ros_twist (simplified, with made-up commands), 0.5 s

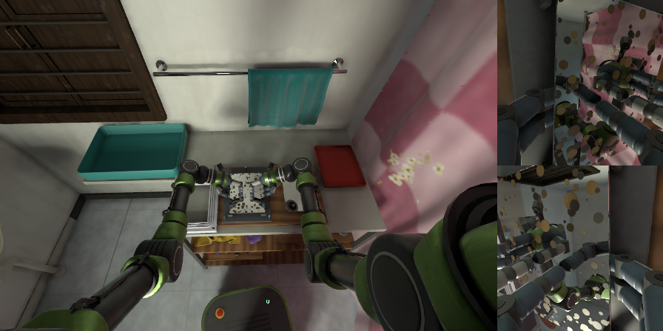R 543 -144 826, 8 47 -88, -15 -86 -48, 31, tips 0 -24 146, 12 24 147, -12 24 147. L 562 -46 826, -8 -47 -88, -15 -86 48, 32, tips 0 24 145, 12 -24 147, -12 -24 147. Base. Head -11 54. Camera 106 -15 1662, 57 -12 -81, -20 -98 0

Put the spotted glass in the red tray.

right_twist: {linear: {x: 0.001, y: 0.000, z: 0.066}, angular: {x: 0.01, y: 0.00, z: 0.00}}
right_gripper: {position: 0.000}
right_thumb: {thumb_x: 0.000, thumb_y: 0.049, thumb_z: -0.021}
right_index: {index_x: 0.000, index_y: -0.035, index_z: -0.012}
right_middle: {middle_x: 0.000, middle_y: -0.037, middle_z: -0.012}
left_twist: {linear: {x: 0.000, y: -0.002, z: 0.069}, angular: {x: 0.00, y: 0.00, z: 0.00}}
left_gripper: {position: 0.000}
left_thumb: {thumb_x: 0.000, thumb_y: -0.050, thumb_z: -0.022}
left_index: {index_x: 0.000, index_y: 0.040, index_z: -0.014}
left_middle: {middle_x: 0.000, middle_y: 0.039, middle_z: -0.012}
cmd_vel: {linear: {x: 0.000, y: 0.000}, angular: {z: 0.000}}
head: {pan: 0.00, tilt: 0.00}
